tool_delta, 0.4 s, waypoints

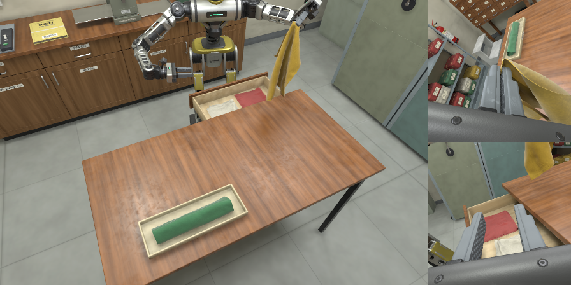R -126 844 1207, 98 9 15, 15 0 -99, 37. L 359 541 1128, -55 32 -77, -33 77 55, 2. Base. Camera 1845, 0 76 65, 100 -1 0

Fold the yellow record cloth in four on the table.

R500499499499500500500 L525501540495506502498 B503500538
